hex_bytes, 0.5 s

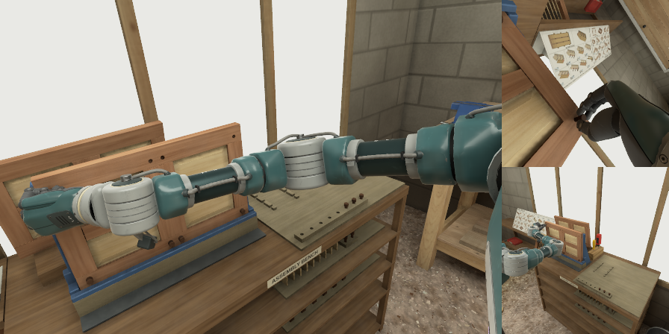R -388 250 462, -61 -10 79, -77 31 -56, 5, tips 14 37 124, 24 56 125, 6 56 125, -10 43 56, -22 41 51. Base. Camera 567, -3 43 90, 100 8 0

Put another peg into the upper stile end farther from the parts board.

8038057D2800800800FFF800800800800800800800800800800800800800800800800800800
